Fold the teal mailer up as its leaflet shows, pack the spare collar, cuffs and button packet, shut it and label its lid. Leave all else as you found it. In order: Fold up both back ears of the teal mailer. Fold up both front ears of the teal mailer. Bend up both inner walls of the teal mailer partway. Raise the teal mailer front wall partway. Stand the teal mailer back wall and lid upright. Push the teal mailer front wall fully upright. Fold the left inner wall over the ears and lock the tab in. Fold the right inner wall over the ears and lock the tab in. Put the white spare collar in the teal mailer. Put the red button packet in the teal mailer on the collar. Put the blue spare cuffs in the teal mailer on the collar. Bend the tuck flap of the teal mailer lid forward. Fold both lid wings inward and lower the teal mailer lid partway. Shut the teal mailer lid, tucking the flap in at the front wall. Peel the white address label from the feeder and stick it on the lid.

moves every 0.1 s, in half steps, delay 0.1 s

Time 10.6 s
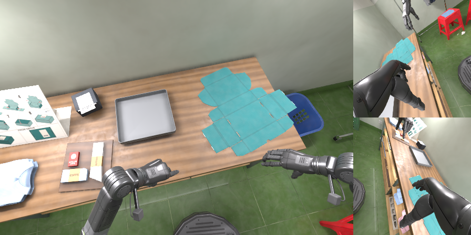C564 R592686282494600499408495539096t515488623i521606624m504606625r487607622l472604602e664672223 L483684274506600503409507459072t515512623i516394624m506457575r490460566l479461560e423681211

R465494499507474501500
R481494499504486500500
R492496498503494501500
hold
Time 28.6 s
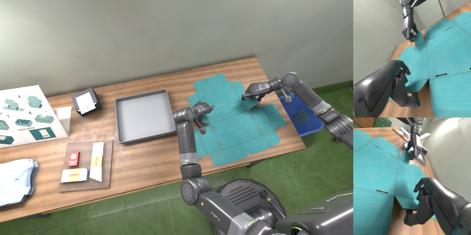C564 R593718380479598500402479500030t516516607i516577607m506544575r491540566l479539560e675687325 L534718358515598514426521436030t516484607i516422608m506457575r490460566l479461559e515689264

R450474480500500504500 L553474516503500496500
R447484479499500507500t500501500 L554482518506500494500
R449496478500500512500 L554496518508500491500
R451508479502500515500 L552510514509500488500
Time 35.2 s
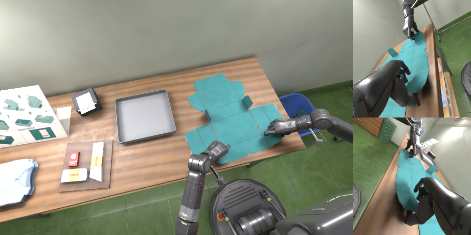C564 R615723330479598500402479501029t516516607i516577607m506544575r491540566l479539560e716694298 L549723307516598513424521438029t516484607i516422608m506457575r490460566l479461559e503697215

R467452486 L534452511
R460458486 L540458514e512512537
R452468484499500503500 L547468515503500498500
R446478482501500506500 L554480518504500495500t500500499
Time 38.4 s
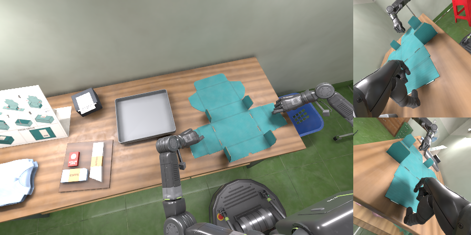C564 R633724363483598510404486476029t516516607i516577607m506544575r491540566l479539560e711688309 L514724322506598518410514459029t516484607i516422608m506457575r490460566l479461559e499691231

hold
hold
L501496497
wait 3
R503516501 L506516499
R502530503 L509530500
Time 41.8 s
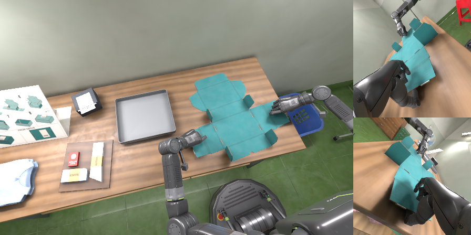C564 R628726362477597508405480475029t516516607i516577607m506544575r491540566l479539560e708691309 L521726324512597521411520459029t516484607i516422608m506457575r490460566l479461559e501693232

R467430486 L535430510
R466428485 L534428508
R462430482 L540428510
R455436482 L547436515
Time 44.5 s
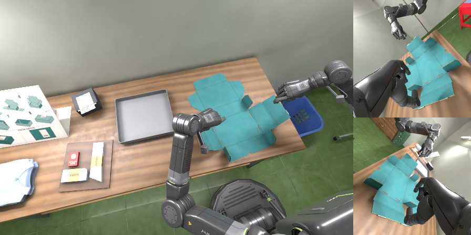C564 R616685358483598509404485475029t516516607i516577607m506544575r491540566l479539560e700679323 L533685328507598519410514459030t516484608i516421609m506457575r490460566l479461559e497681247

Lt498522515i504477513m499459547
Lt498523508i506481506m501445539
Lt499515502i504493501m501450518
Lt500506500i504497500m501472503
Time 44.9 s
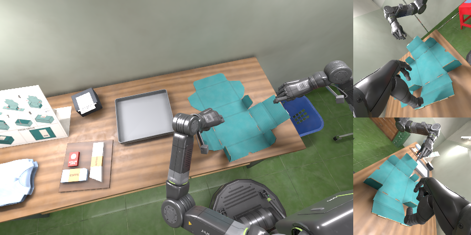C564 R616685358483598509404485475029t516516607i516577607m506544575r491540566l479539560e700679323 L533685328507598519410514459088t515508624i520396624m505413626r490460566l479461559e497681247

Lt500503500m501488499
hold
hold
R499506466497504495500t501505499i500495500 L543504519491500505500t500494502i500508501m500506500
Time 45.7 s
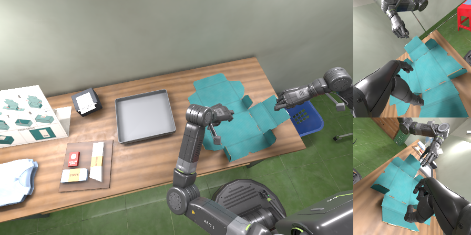C564 R616688345491599506403492479019t516523606i517571607m506544574r490540566l479539559e703680320 L549688335503600507410506458078t515499625i523407625m507406625r490460566l479461559e507679263

R495534418490506487500t500500501m500500501l500500501 L586566534490500506500t500496500i500506500m500505500
R489548428492504491500t500502500l501500500 L569588525t500497500i501500500m499500500
R485562437496502493500t500503499i501498499 L557602520t500488500i500505500m500503499r500500499
R484572452t501512496i502490496m500500498r500500498l501500498 L547608515t500498500i500501500m500502500r501500500
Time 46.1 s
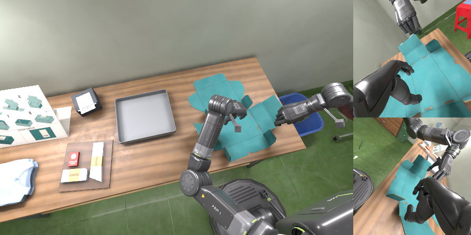C564 R615697330499600500402499482018t517523607i517568607m506544574r490540566l479539560e705684317 L565702342500600500409500458066t515493624i524413625m506412625r490460566l479461559e516685269

R486572462t500501500i500500501m499500500r501500500l501500500 L544602512t500491500i500506500m500506500r500500499
R492548477t500503500i500497500m500500499l500500499 L529568507t500504500i500499500m500500501r500500501
R496520489t500496502i499505502m500500501r500500501l500500501 Li500499500m500499500
L500500500m500498500
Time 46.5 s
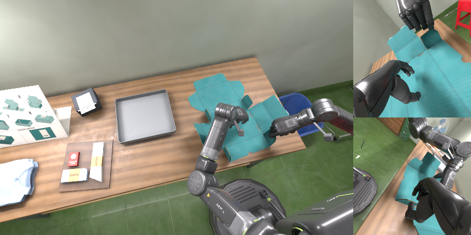C564 R613709324500600500402500482011t517528606i518565607m506543573r490540566l479539559e706688313 L572719345500600500409500458055t515487625i524417625m506416625r490460566l479461559e521691269

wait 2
Lt500501500
hold
L498498497
L496498497
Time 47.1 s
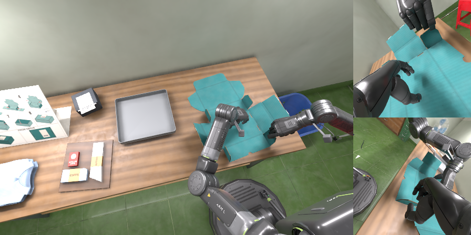C564 R613709324500600500402500482014t517526606i517567607m506543574r490540566l479539560e706688313 L572719345500600501409500458062t515492624i524415625m506414625r490460567l479461559e521691268

hold
hold
hold
R499508498t500503500i500498500 L501510497
R499520498t500505500i500496501 L501522497
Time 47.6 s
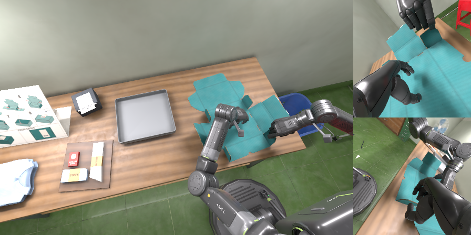C564 R613709324500600500402500482014t517526606i517567607m506543574r490540566l479539560e706689312 L572720345500600501409500458062t515492624i524414625m506414625r490460567l479461559e521691268

R499528498i500496501 L500530496
R499528498i500495500 L499528498
R499528498t500502500 L499528498
R501526497 L497530499
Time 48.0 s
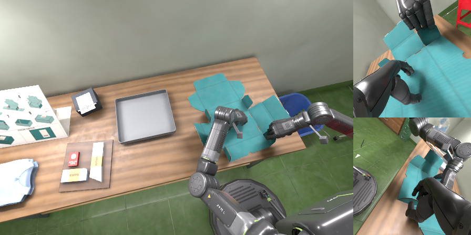C564 R613715324500600500402500482006t517531606i518562608m506543574r490540566l479539560e707690310 L572724345500600501409501458063t515493624i524415625m506415625r490460567l479461559e522692267

R499516498t500499500 L496532497
R498508501t501501499i501497499m500500499r500500499l500500499 Lt500498500
Rt501503498i501494498m500500497r500500497l500500497
Rl501500497 Lt500497500m500498500
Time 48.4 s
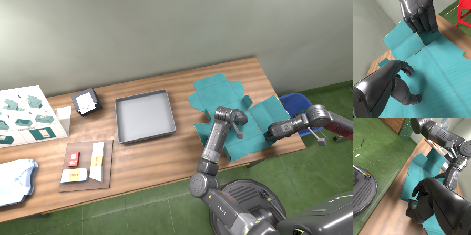C564 R613718323500600500402500482004t518532606i519559607m506543573r490540565l479539558e707691309 L573724345500600502409501458063t515494624i524415625m506416625r490460567l479461559e522692267

Rt500505498i501495498m500500497r500500497 Lm500497501
Rm500500497r500500497l501501498 Lt499496501
Rt500506498i500496499m500500497l501500498 Li500498501
Rt500506498i500496499m500500497r500500497l500500498 Lt499495501
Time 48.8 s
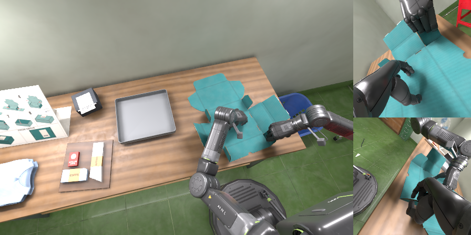C564 R613718323500600500402500482000t518534605i519554605m506544571r490540561l479540555e707691309 L573724345500600502409501458063t515494624i524415625m506415625r490460567l479461559e522692267

Rt500507498m500500497r500500497l500500498 Lm500497501
Ri501497499m500500497l500500498 Li500498500
Ri500498500m500500497r500501497l500501498
Rt501507497m500500497l500501498 Lt499495501i500498500
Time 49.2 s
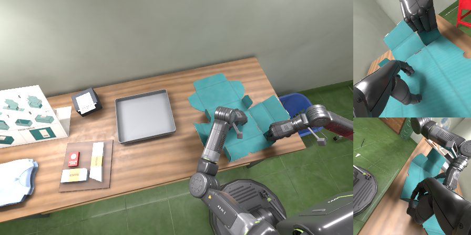C564 R613717323500600500402500482000t517535606i520551605m506546568r490540558l479540553e707691309 L572724345500600502409501458063t515493624i524415626m506415625r490460567l479461559e522692267

Rm500500497 Lm500497501
R497500504m500500497r500501499l500501499
L496532497497500499500t499497500i500499500m500499500r500500499
R497500506t501508497i501496499m500499498r500501499l500501499 Lt500494500i500502500m500502500
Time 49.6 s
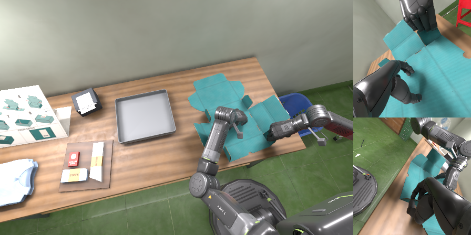C564 R613717323500600501402500482000t517535606i519552606m506546565r490541557l478541551e707691309 L572724345499600502409500457063t515493625i524415626m506415625r490460567l479461559e522692267

R490490524m500499498r499501499 Lt500489499i499505500m500505499r500500497l501499498
R483480544i501495498r499502499 Lt500487499i499506500m500506499r500500497
R478478558 Lt500486499r500500497l501499497
R476486564 L496532497t500488500i500505500m500501500r500500497
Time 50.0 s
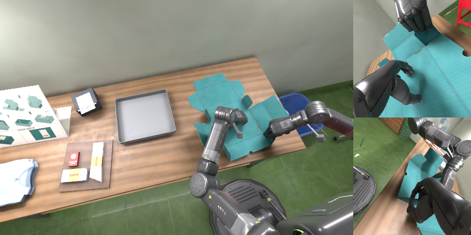C564 R611714329500600500402500482000t518537606i520552607m506545563r490543556l478542551e703690313 L572724345500600501410500457060t515493624i523415625m506420624r490460563l479460557e523692268

R475496565 Lt500491500i500504500m500498501r500500497l500500498
R472506564 Lt500493500i500503500m500497501r500500497l500500498
R473516561 Lt500494500l500500498
R475526558t500505498i501494496 Lt500495500i500502500m500497500r500499499l500499499
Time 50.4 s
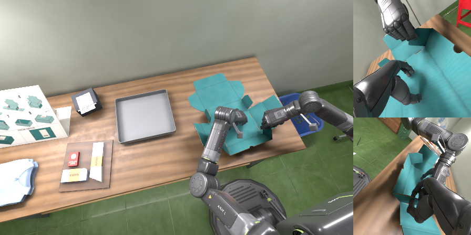C564 R606714340500600500402500482000t518537606i520552606m506545563r490543556l478542551e696690318 L572724345500600501410500457061t515493624i524415625m506419625r490460560l479460554e523692268

R479536553 Lt500496500i500501500r500499500l500500501
R483542547 Lm500496500r500499501
R490532531 Lt500497501m500497501r500500502l500501502
R495518512t499504498i499496498 Lr500500502l501500502
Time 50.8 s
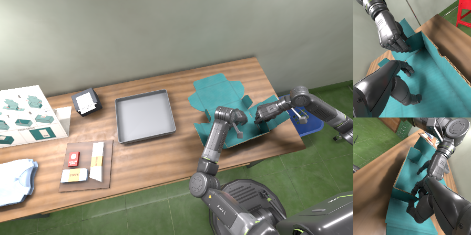C564 R603720348500600500402500482000t519537606i521551605m506546562r490543556l478542551e690690319 L573724345500600501410500457062t515493624i524415625m506417624r490459561l478460555e523692268

R504496491t500501499i500499499 Lr500500502
R510482476t500499500i500501500 Lr500500502l500500502
R514476467t500499500i501501500 L495532496
R514474467t500501500
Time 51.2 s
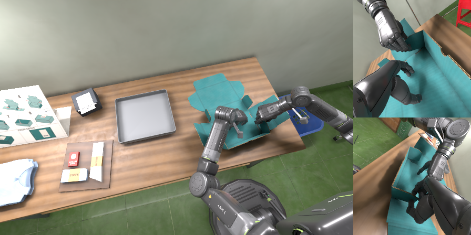C564 R604718346500600500402500482000t519536606i520552606m506545563r490543556l478542551e692690319 L573724345500600501409500457062t516494625i524415625m506417625r490459563l479460557e523692268

R510464476t500499500i500501500 Lr500500501
R505454488t500498500i500502500
R498444505t500492501i500511501m500499503r500498502l500499502
R492440523t498487501i498517502m500499507r500499504l500499503 Li500500501
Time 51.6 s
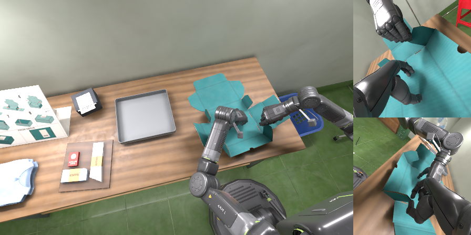C564 R606708342500600501402500482002t519533606i521555606m506545563r490543556l478542551e695687320 L573724345499600501409500457062t516493625i524415625m506417625r490459564l478460558e523692268

R480446550t498485501i497520501m500498507r500498507l501498506
R472456569t497488502i496516501m500499507l501499504 Ll501500501
R479474556t498493500m500500505r500500504
Rr500500502l500500502 Lt500496500m500499500l501500500
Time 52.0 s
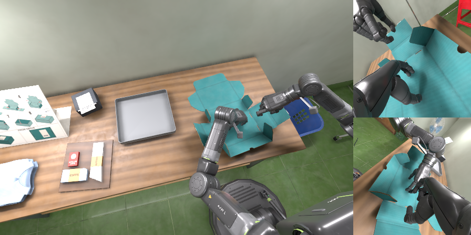C564 R602699352500600500402500482027t516517608i517577608m506543572r490541563l478540556e687682326 L573724345500600501409500457062t516493625i524415626m507417625r490459564l479461558e523692268

Rr500500502 Lt499495500i499501500r500500499l500500499
Rt501499500m500500501r500500502l500500502 Lr500500498l500500498
Rr500500502
Lt500496500
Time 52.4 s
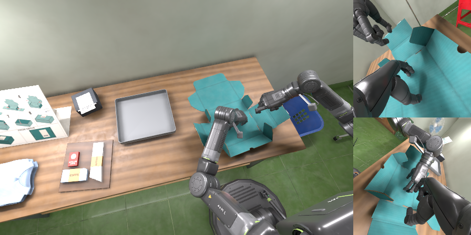C564 R602699352500600500402500482029t516516607i516578608m506543574r490541566l478540559e687682326 L573724345500600501409500458063t516493624i524415625m506417625r490459563l479460557e522692268

Rr500499501
R496502505l501499501 Lm500499500
Lt500497500r500500501l500500501
Li499500500
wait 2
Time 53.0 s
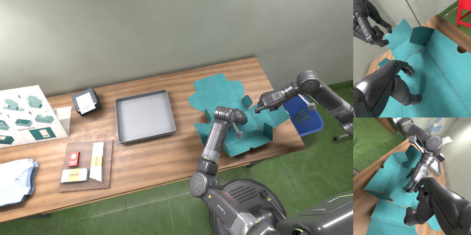C564 R602700353500600500402500482030t516516607i516578608m506543574r490540566l479539559e687682326 L573724345500600501409501458063t515494624i524415625m506417625r490459564l479460558e523692268

Rt504502501i499503501m500500501 Lm500498501r500500501
Rt527516503i500519506m499499515r500500505l500500501 Li500500501
Rt546536497i502539506m498529545r499507532l500500514 Ll500500501
Rt548555483i508554493m497581545r495547553l492521540
Rt526564469i508543485m499602516r493592535l482562538
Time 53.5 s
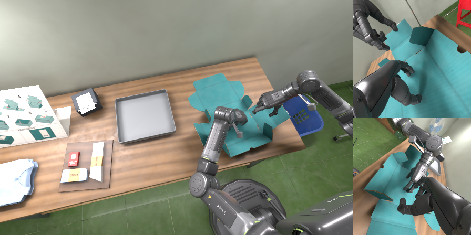C564 R602700353500600500402500482031t561546607i518616614m504569620r489547599l479539576e687682326 L573724345501600501409501458063t516494624i524415626m506416625r490459564l478460558e522692267

Rt497556468i508524486m500579487r494593504l480580512
Rt487536477i505509492m501535481r497558482l487560491
Rt489516489i503500500m501509493l496525487
Rt496504497i500483510m500492505r500500499l500504496
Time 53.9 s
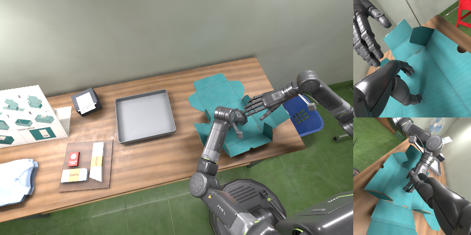C564 R602700353500600500402500482027t561602574i526640600m504648607r483638604l460617591e687682326 L573724345501600501409501458063t516494624i524415626m506416625r490459564l478460558e522692267

Rt501497503i498460513m500468513r501481510l502492505
Rt502495506i497451504m500448508r503457510l505474509
Rt504494506i498460495m500450497r503449500l507461503
Rt504496503i499478493m500470493r502460492l506464497
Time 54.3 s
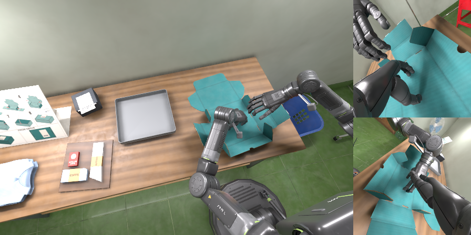C564 R602700353500600500402500482000t562598578i523589608m504597618r486598614l465592599e687682326 L573724345501600501409501458063t516494624i524415626m506416625r490459564l478460558e522692267

Rl504477492
Rt501499500i500497499m500496497
hold
R501494522500500496500
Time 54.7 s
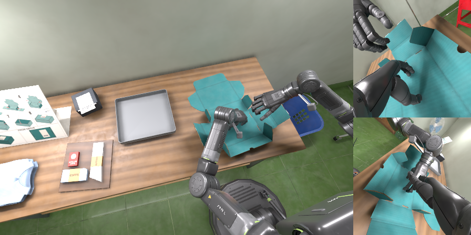C564 R602700353500600500402500482000t564596579i523581605m504585611r486578606l469569591e687682326 L573724345501600501409501458063t516494624i524415626m506416625r490459564l478460558e522692267

R505480562500500488500
R506468596502500483500
R505464607504500479500
R500478606504500482500
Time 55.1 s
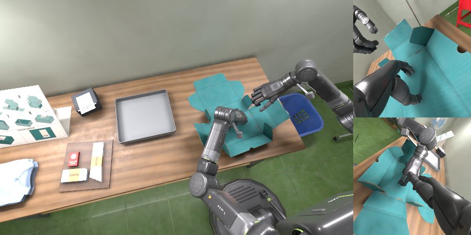C564 R603695368510600501402510482000t564596579i523581605m504584611r486578606l469569591e678673332 L573724345501600501409501458063t516494624i524415626m506416625r490459564l478460558e522692267

R494496607504500486500
R485522603502500492500
R477540593
R476556576
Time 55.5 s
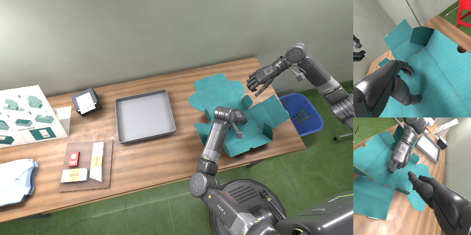C564 R602696386516599502403516482000t564596579i523581605m504584611r486578606l469569591e667664336 L573724345501600501409501458063t516494624i524415626m506416625r490459564l478460558e522692267

R483568551502500499500
R489580529
R495586512
R499574503
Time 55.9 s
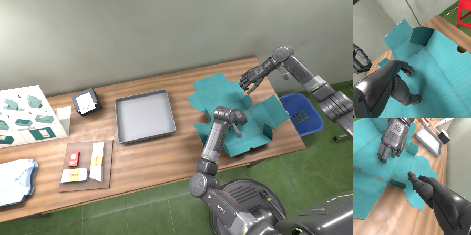C564 R598712395517599502403517482000t564596579i523581605m504584611r486578606l469569591e651661335 L572724345501600501409501458063t516494624i524415626m506416625r490459564l478460558e522692267

R500542500
R500514500
hold
hold
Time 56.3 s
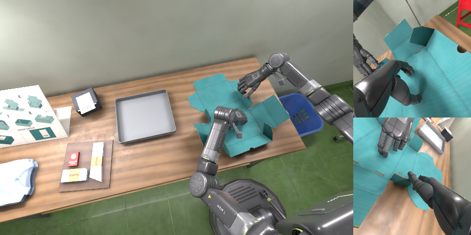C564 R599717394517599503403517483000t564596579i523581605m504584611r486578606l469569591e651664335 L572724345501600501409501458063t516494624i524415626m506416625r490459564l478460558e522692267

hold
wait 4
R507490484
R514480467
R518474458
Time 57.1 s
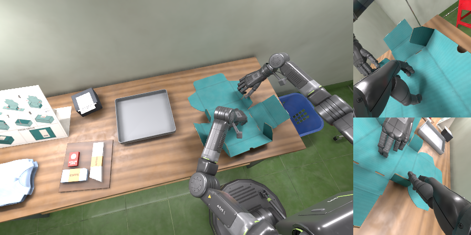C564 R599716392517599503403517483000t564596579i523581605m504584611r486578606l469569591e657667335 L572724345501600501409501458063t516493624i524415626m506416625r490459564l478460558e522692267

R515470457
R515472453e557518495
R517476449
R520486445
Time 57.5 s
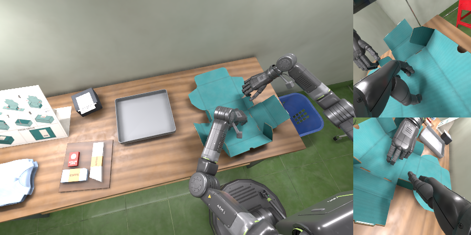C564 R603710384516599504403517484000t564596579i522581605m504584611r486578606l469569591e669672334 L572724345501600501409501458063t516494624i524415626m506416625r490459564l478460558e522692267

R519492444499498498500i502499500
R519498441
R518504442
R517510445505498497500i502499501
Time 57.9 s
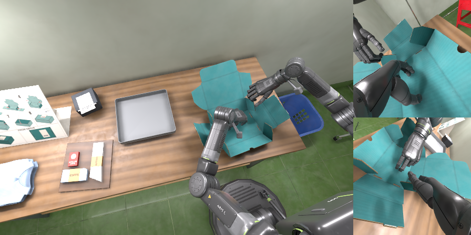C564 R606707375516599504403517484000t564596579i523580604m504584611r486578606l469569591e677675332 L572724345501600501409501458063t516494624i524415626m506416625r490459564l478460558e522692267

R514516444511498496500
R515522446519500494500i500500501m502499501
R514530451525500491500i499501500m502498502
R510534465523500492500
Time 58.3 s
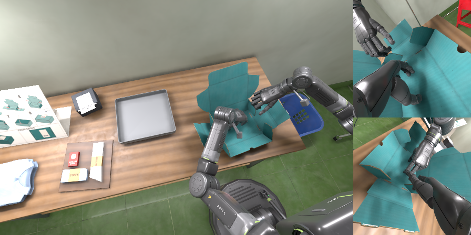C564 R609708363516598514403518486000t564596579i524580605m504585610r486578606l469569591e689680326 L573724345501600501409501458063t516494624i524415626m506416625r490459564l478460558e522692267

R506534478516500491500m501499502
R504528495508502493500
Rm500501502
hold
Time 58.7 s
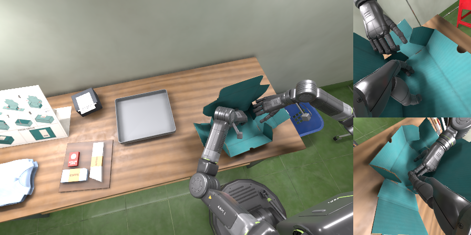C564 R610711358517595525403521488000t564596579i523581605m506582610r486578606l469569591e692682324 L573724345501600502410501457063t515493624i524415626m506416625r490459564l478460558e523693267

Rm499502503
hold
L496512497t500498501
Rm498502502 L496478497t500500501i500498500m500497500r500500501
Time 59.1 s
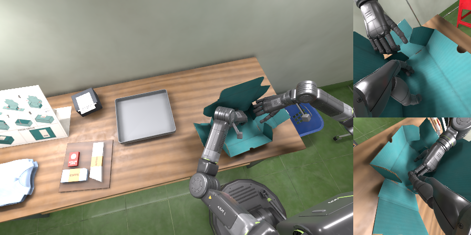C564 R610711358517595525403520487000t564596579i523581605m507583611r486578606l469569591e692682324 L572724345500600501410501457063t515492624i523414626m506415625r490459564l478460558e522692267

L498438497t500503501i500497500m500496500l501500501
Rm498502502 L498400497t500504500i500496500m500496500r500500501
L487398477t500494500i500505500m500507500
R500508500m499501501 L472414451t500490500i500510500m500512500
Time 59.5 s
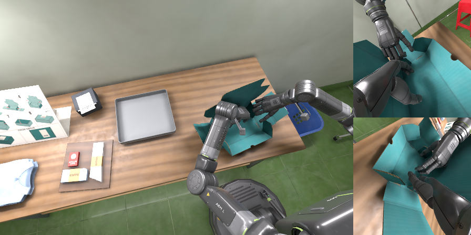C564 R611712359518595524403521488000t564596579i523581605m504584612r486578606l469569591e692682324 L571709344500600501409500458067t515494625i524412626m506413625r490459566l479461559e519687270

L460432429t500489500m500512500
L453446416t500490500i500510500m500512500
L450452411t500491500i500505500m500505500
Rm501500500 L448456408t500497500i500506500m500505500
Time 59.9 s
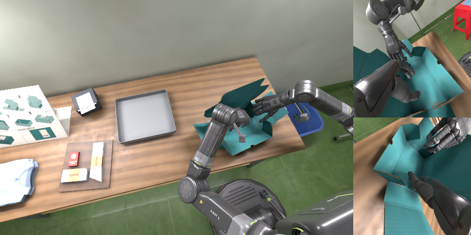C564 R610712359518595524403522488000t564596579i523581605m504584612r486578606l469569591e692682324 L563697328500600501410500457040t515481625i524425626m506428625r490459566l479461559e509686261

L450478416t500497500i500505500
Rm501500499 L452518428t500498499i500503499
L464536452t500493499i500504499m500504499r500500499l500500499
L482524476t500498500i500502500m500501500r500500501l500501500
